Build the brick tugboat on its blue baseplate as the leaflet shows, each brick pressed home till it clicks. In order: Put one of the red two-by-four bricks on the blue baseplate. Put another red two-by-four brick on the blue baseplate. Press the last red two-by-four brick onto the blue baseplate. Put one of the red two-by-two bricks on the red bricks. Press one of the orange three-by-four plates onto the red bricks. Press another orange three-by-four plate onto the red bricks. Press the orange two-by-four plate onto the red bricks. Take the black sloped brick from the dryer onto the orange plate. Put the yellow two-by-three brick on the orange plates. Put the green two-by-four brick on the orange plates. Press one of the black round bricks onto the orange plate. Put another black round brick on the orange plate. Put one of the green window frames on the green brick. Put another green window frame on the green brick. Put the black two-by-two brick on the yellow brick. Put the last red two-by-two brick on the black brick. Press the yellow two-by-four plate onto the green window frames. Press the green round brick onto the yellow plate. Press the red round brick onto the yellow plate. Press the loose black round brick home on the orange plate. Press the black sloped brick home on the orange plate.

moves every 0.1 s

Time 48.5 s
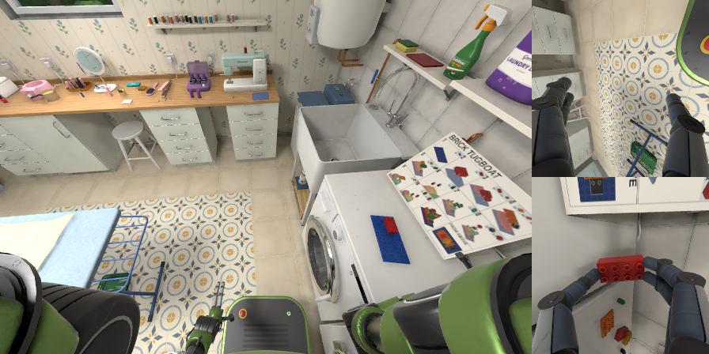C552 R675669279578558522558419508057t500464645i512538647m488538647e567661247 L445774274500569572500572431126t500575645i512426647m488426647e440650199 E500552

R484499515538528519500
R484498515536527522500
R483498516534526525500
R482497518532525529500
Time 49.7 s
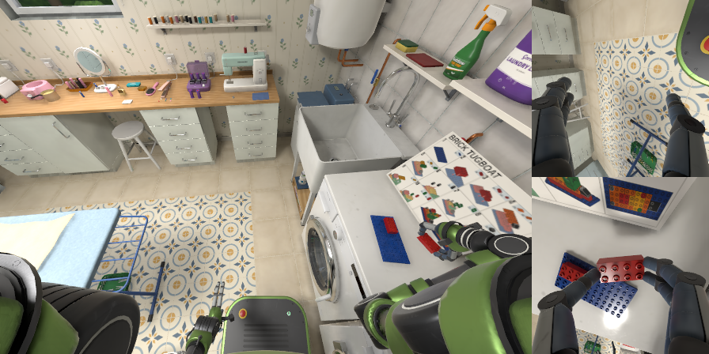C552 R644668309512598515540509409057t500464645i512538647m488538647e578658254 L445774274500569572500572431126t500575645i512426647m488426647e440650199 E500552

R442500557486537516500
R445503553493538508500
R455512542498530503500
R467520530501519501500
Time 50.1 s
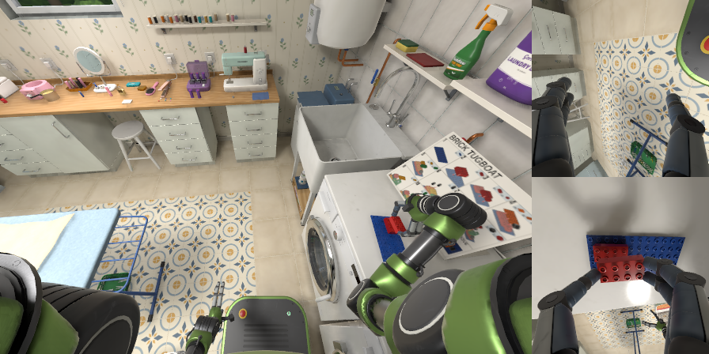C552 R626669327500600499498499400057t500464645i512538647m488538647e573659259 L445774273500570572500572430126t500575645i512426647m488426647e440650199 E500552

R481520516501509500500
hold
hold
hold
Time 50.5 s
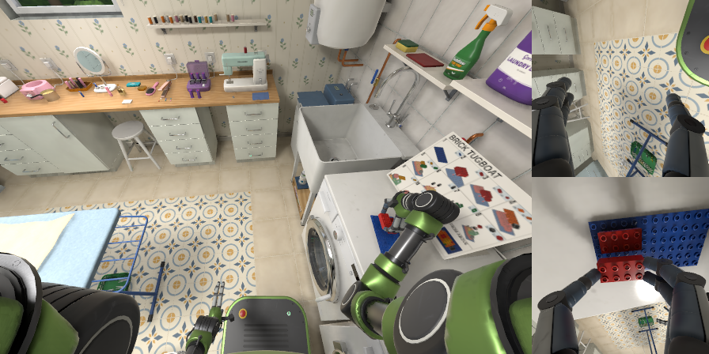C552 R621674331500600500490500400057t500464645i512538647m488538647e569659258 L445774274500570572500572430126t500575645i512426647m488426647e440650199 E500552

hold
R499500500
hold
R500502499
R500507498
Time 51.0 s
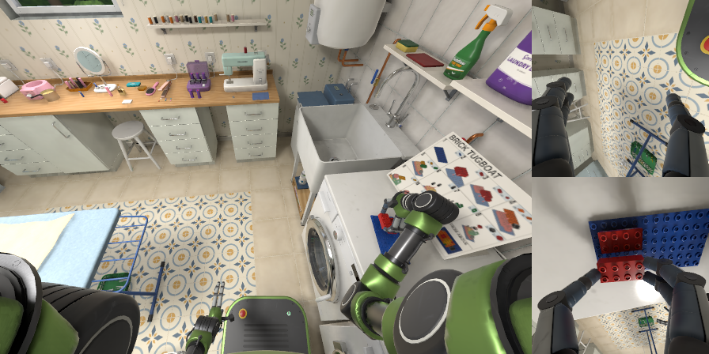C552 R621675331500600500490500400057t500464645i512538647m488538647e569660258 L445774274500570572500572430126t500575645i512426647m488426647e440650199 E500552

R501513497500499500500
R501516498
R502514498
hold
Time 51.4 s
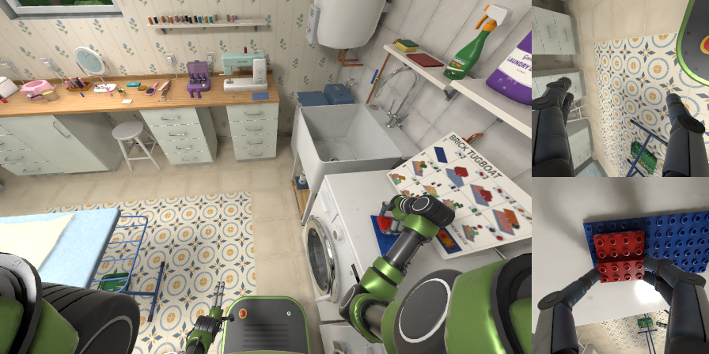C552 R622679331500600500491500400057t500464645i512538647m488538647e568660256 L445774274500570572500572430126t500575645i512426647m488426647e440650199 E500552

hold
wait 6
R500500499499500500500
hold
R500501499499501500500
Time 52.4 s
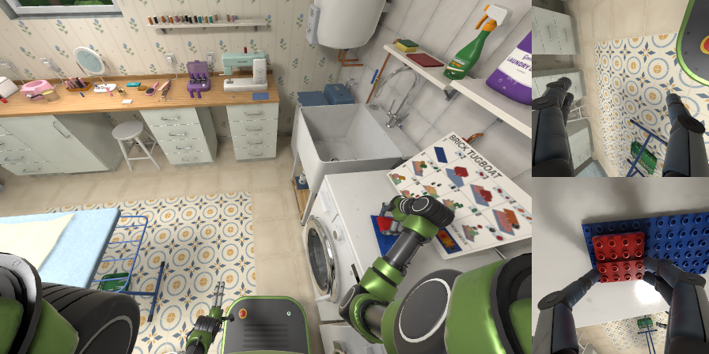C552 R622680331500600499491499400057t500464645i512538647m488538647e568660256 L445774274500570572500572430126t500575645i512426647m488426647e440650199 E500552

R500502499
R500504499
R500505499
R499507499
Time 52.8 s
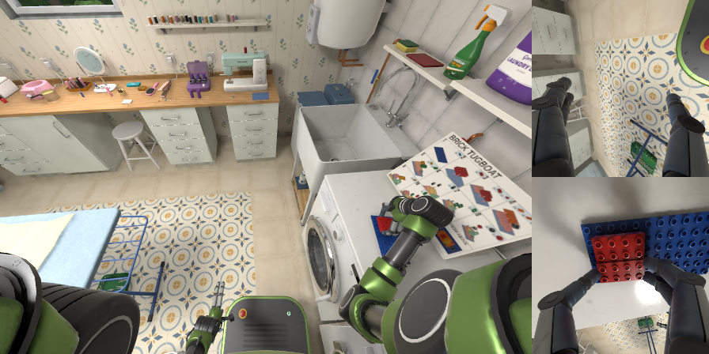C552 R622681331500600499490499400057t500464644i512538647m488538647e568660256 L446774274500569572500572431126t500575645i512426647m488426647e440650199 E500552

R499510499
R500513499
R500515499
R500517499
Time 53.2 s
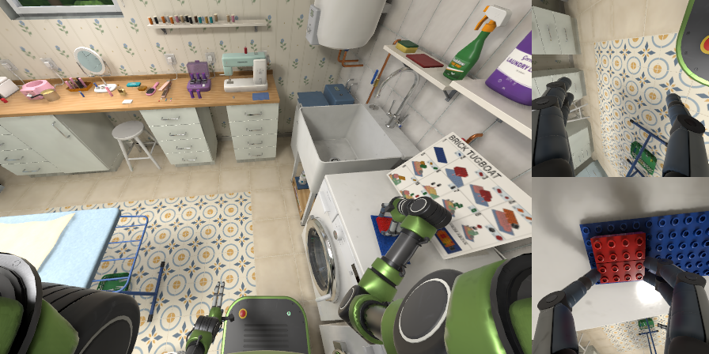C552 R623682331501600499490499400057t500464644i512538646m488538646e568660256 L446774274500569572500572431126t500575645i512426647m488426647e440651200 E500552

R500517499
R500518499
R500516499
R500511499
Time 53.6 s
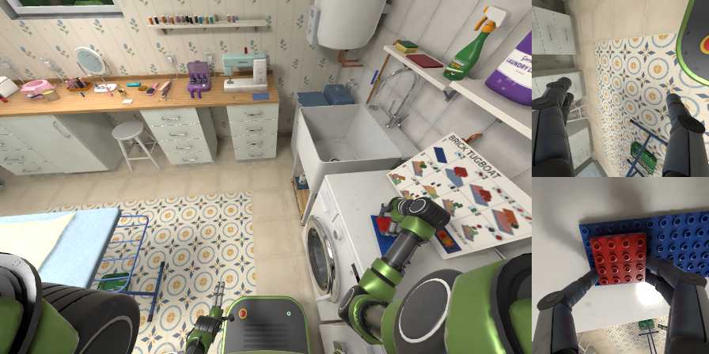C552 R623683332501600499490499400057t500464644i512538646m488538646e568660256 L446774274500569572500572431126t500575645i512426647m488426647e441651200 E500552

R500507499
R500502499
R500499499
R500499499
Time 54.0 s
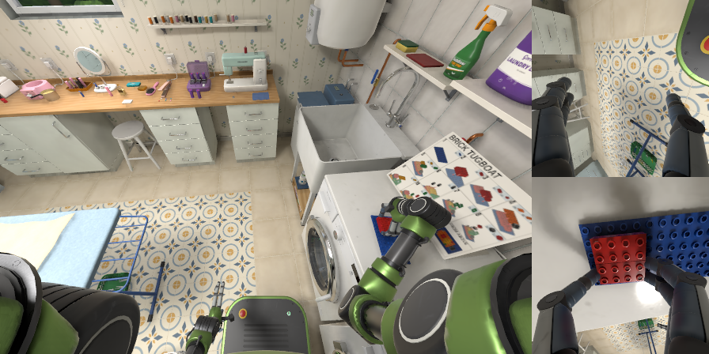C552 R623682331500600499490499400057t500464644i512538646m488538646e567660256 L446774274500569572500572431126t500575645i512426647m488426647e440650199 E500552

R499499499
hold
hold
hold
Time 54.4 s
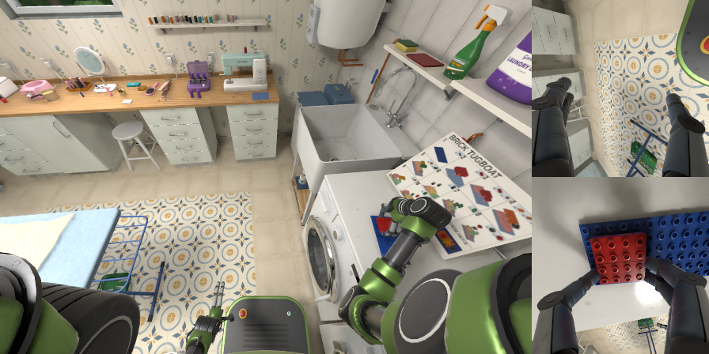C552 R622682331500600499490499400059t500464644i512539647m488539647e567660255 L445774274500570572500572430126t500575645i512426647m488426647e440650199 E500552

Rt500522495i500481497m500481497
Rt500508499i500493500m500493500
Rt500499500i500501500m500501500
Rt500498500i500502500m500502500
Rt500497500i500503500m500503500
Rt500496500i500504500m500504500
Rt500493501i500504500m500504500
Ri500502500m500502500
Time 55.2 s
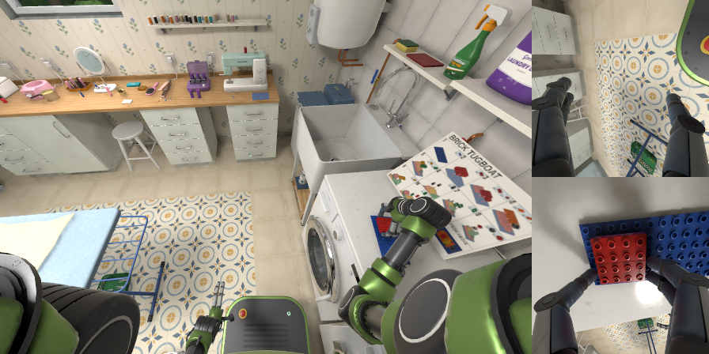C552 R622682331500600499490499400070t500457645i512544647m488544647e567660255 L445774274500570572500572430126t500575645i512426647m488426647e440650199 E500552

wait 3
R500499500
R500498500
R500495500
R500491499
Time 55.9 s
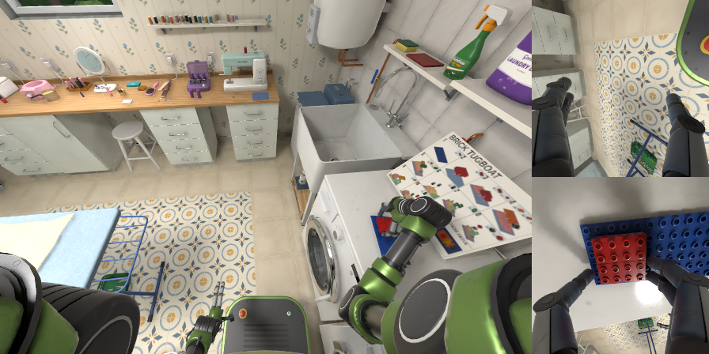C552 R622682331500600499490499400072t500455645i512544647m488544647e567660256 L445774274500570572500572430126t500575645i512426647m488426647e440650199 E500552

R500485499
R500478499
R499473499
R499471499
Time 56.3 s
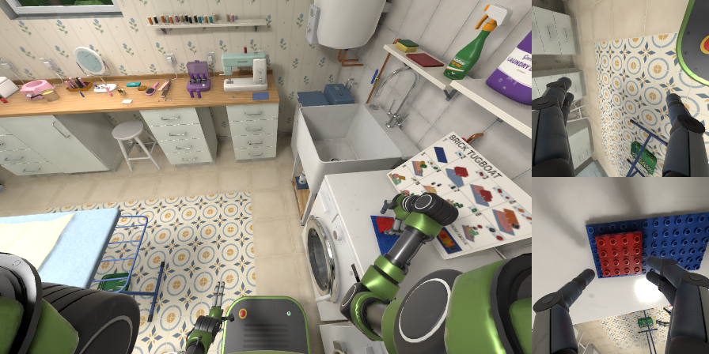C552 R622676331500600499490499400072t500455645i512544647m488544647e569660258 L445774274500569572500572430126t500575645i512426647m488426647e440650199 E500552

R500479499
R500488500
hold
hold
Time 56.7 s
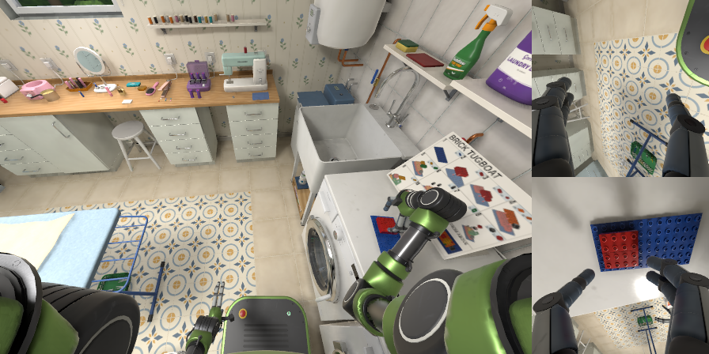C552 R622670331500600499490499400072t500455645i512544647m488544647e571659260 L445774274500570572500572430126t500575645i512426647m488426647e440650199 E500552

R499500499
R501498497t500504500i500496500m500496500
R508488490500498500500t500512500i500488500m500488500
R517477480500494500500t500512500i500488500
R530477467501482500500t500503500i500498500m500498500
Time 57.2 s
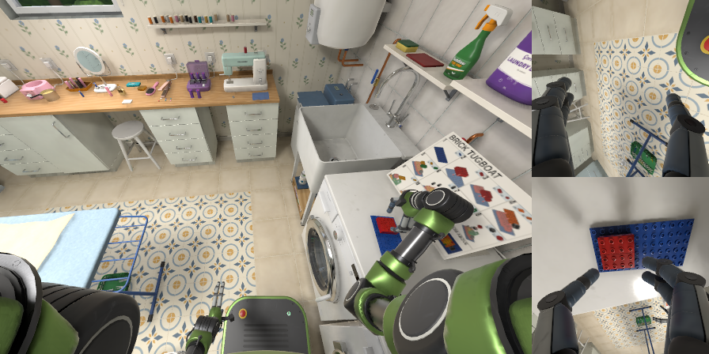C552 R624668329500600498491499400059t500461645i512538647m488538647e573658260 L446774274500570572500572430126t500575645i512426647m488426647e440650199 E500552

R539486455503468498500t500512498i500491499m500491499
R544496449510462491500t500503499i500497499m500497499
R544501446518462483500t500514497i500488498m500488498
R541502447521466474500t500498501i500500501m500499500
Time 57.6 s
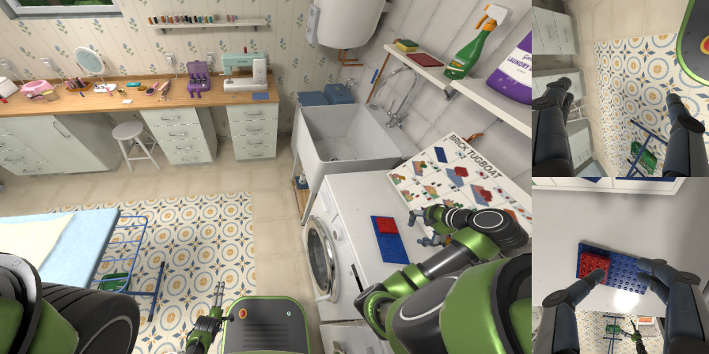C552 R637664315505600506526505403043t500470644i512531646m488531646e578658255 L445774274500570572500572430126t500575645i512426647m488426647e440650199 E500552

R539502449520470467500i500501501m500501501
R535503454512473461500i500504501m500504501
R532504460503476458500
R526503467492477457500
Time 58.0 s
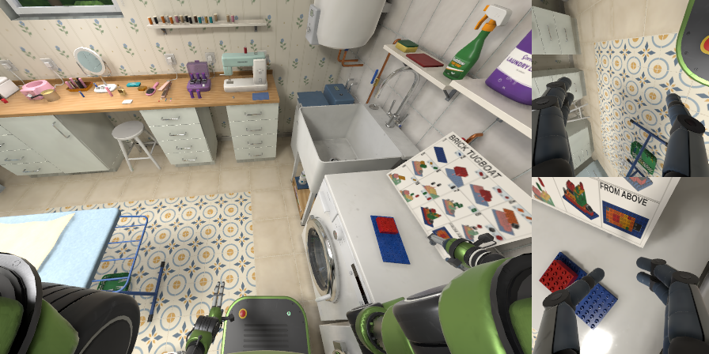C552 R652665297539586534563502423045t500469645i512531647m488531647e569661247 L445774274500569572500572431126t500575645i512426647m488426647e440650199 E500552

R522503474484477459500
R517502479478477461500
R515502482473477464500
R512501484470476467500
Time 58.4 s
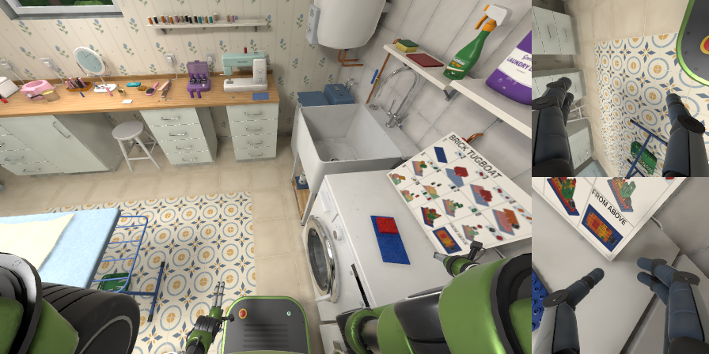C552 R660666289566568532572456446045t500468645i512531647m488531647e562661245 L445774274500569572500572431126t500575645i512426647m488426647e440650199 E500552

R511501486467475471500
R511501487464475475500
R511500487462475478500
R511500487461474482500
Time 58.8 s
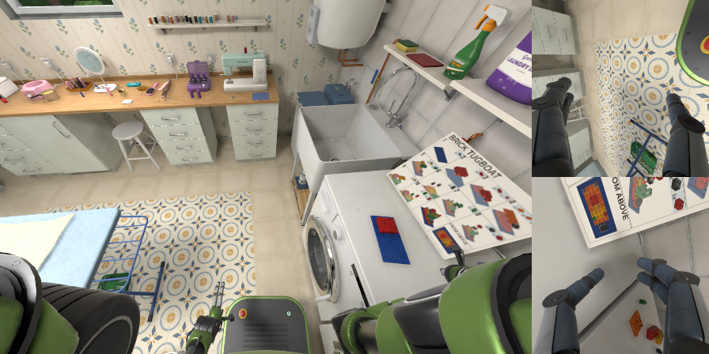C552 R664666284577557529561421492045t500468645i512531647m488531647e560662245 L446774274500569572500572431126t500575645i512426647m488426647e440650199 E500552

R511500487460474485500
R512500487459473489500
R512500486458474492500
R514500485457474497500
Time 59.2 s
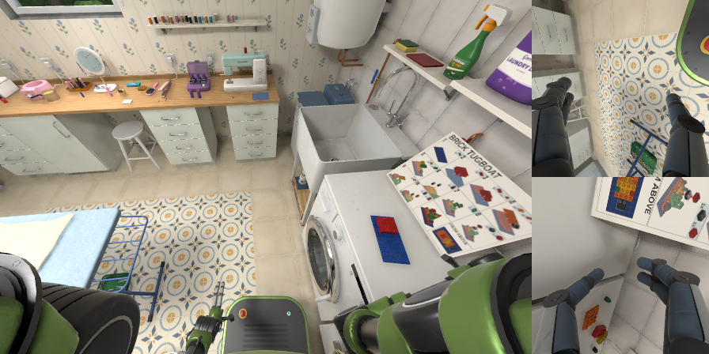C552 R669666279577558526542423548045t500468645i512531647m488531647e562661246 L446774274500569572500572431126t500575645i512426647m488426647e440650199 E500552

R515500484457474501500
R519499481457475506500
R522499477458475511500
R528499469461476518500
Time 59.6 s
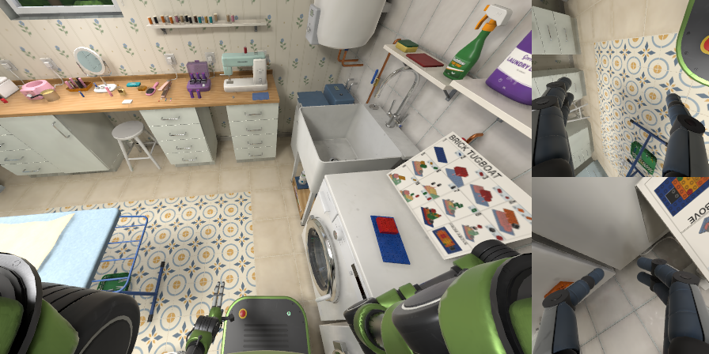C552 R675666273567572516523459588046t500468645i512531647m488531647e571660250 L446774274500569572500572431126t500575645i512426647m488426647e440650199 E500552

R535500461465479524500
R543501449476489524500
R548502439487499521500
R550502431496507517500
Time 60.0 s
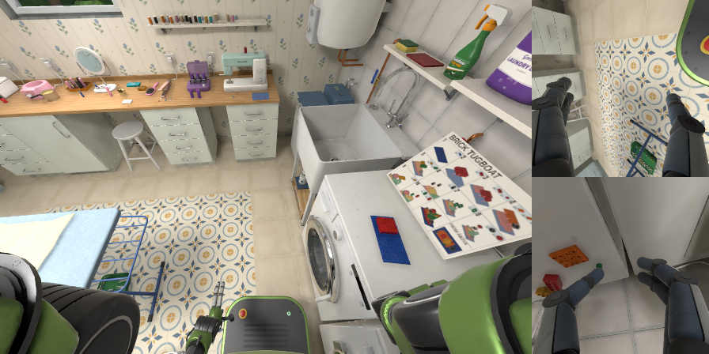C552 R688667257544590500512494599046t500468645i512531647m488531647e591654253 L445774274500570572500572430126t500575645i512426647m488426647e440650199 E500552

R548502427500510515500
R543502424502512515500
R537503422503513515500
R529504423503514515500
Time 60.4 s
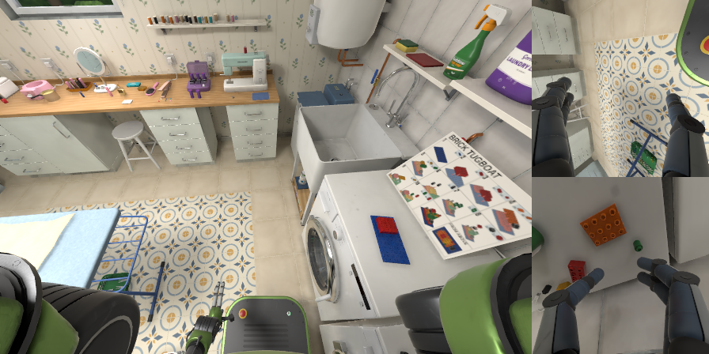C552 R701669235528596497524497597046t500468645i512531647m488531647e612643246 L445774274500569572500572431126t500575645i512426647m488426647e439650199 E500552

R523505427504514515500
R516509440505515516500
R512512454505515517500
R506511472504512513500
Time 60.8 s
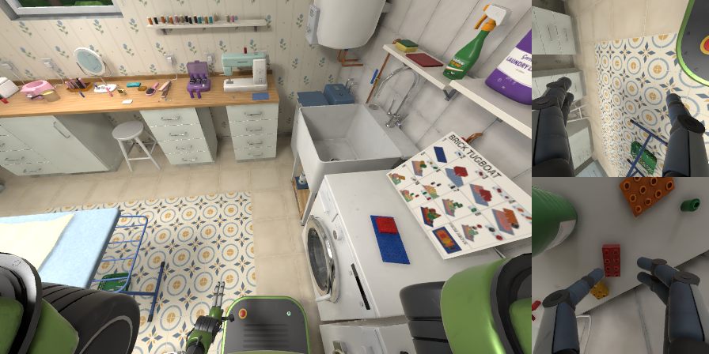C552 R709672210506600499542498591046t500468645i512531647m488531647e628626236 L445774274500569572500572431126t500575645i512426647m488426647e439650200 E500552

hold
hold
hold
hold
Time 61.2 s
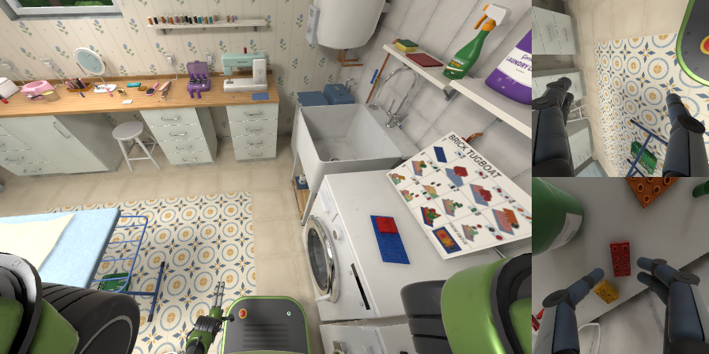C552 R710674206499600501548499588046t500468645i512531647m488531647e633620233 L445774274500569572500572431126t500575645i512426647m488426647e439650199 E500552

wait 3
R499500501
hold
hold
R499511501
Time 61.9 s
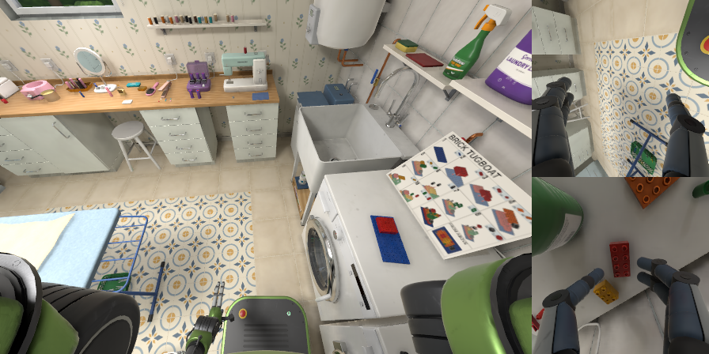C552 R710674207500600501547500588046t500468645i512531647m488531647e633620233 L445774274500569572500572431126t500575645i512426647m488426647e439650199 E500552

R499522501499500500500
R499526501
R499521501
R499512501
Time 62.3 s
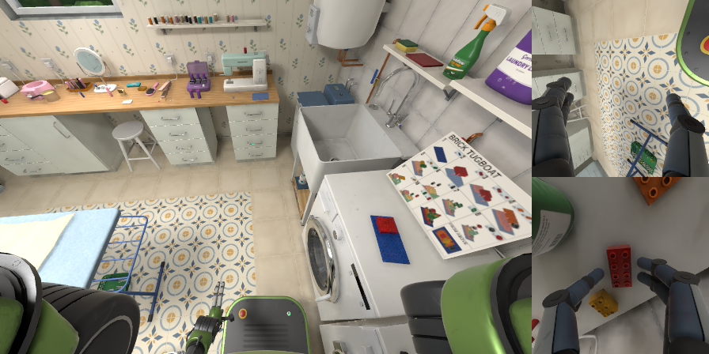C552 R710682207499600500548500588046t500468645i512531647m488531647e633619233 L445774274500569572500572431126t500575645i512426647m488426647e439650199 E500552

hold
hold
hold
Rt500504500i500496500m500496500
Rt500512500i500488500m500488500
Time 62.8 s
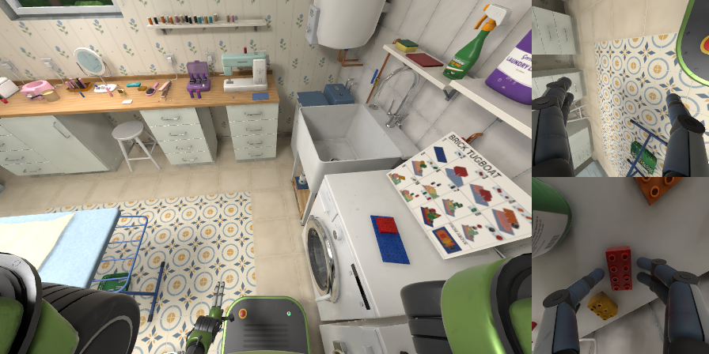C552 R710683207500600500547500588042t500470645i512529647m488529647e633620233 L445774274500569572500572431126t500575645i512426647m488426647e439650199 E500552

Ri500488500m500488500
Rt500511500i500488500m500488500
Rt500506497i500495498m500495498
Rt500517493i500488495m500488495
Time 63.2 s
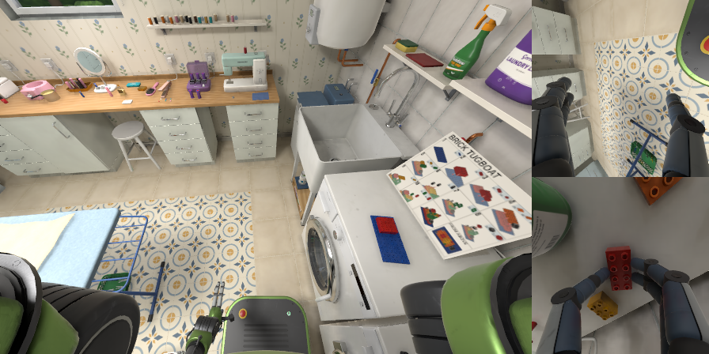C552 R710683207500600500547500588027t500477646i512522647m488522647e633620233 L445774274500569572500572431126t500575645i512426647m488426647e439650199 E500552

Rt500527486i500480491m500480491
hold
Rt500526488i500478492m500478492
R499496500m500477491
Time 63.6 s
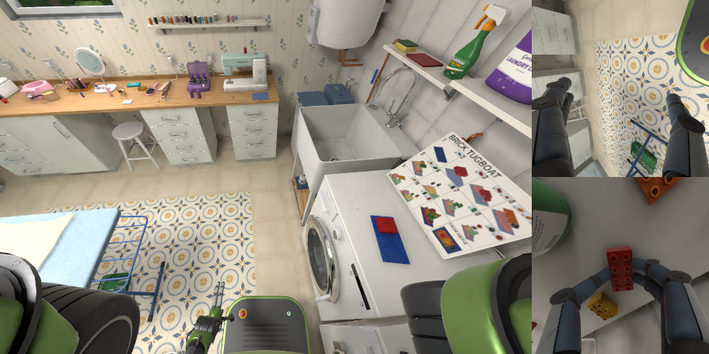C552 R710683207500600500547500588025t500480644i512522646m488522646e633620233 L445774274500569572500572431126t500575645i512426647m488426647e439650199 E500552

R499492500i500477491
R499485500
R499479500
R499473500
